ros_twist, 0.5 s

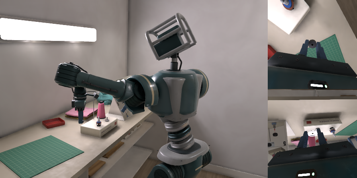R 366 44 133, 41 33 -85, -62 78 0, 31. L 373 339 126, 0 0 -100, -83 55 0, 26. Base. Camera -648 864 553, 73 -65 -21, -66 -75 3

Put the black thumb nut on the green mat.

right_twist: {linear: {x: 0.000, y: 0.000, z: 0.000}, angular: {x: 0.00, y: 0.00, z: 0.00}}
right_gripper: {position: 0.028}
left_twist: {linear: {x: -0.022, y: 0.099, z: -0.017}, angular: {x: 0.00, y: 0.01, z: -0.69}}
left_gripper: {position: 0.021}
cmd_vel: {linear: {x: 0.000, y: 0.000}, angular: {z: 0.000}}
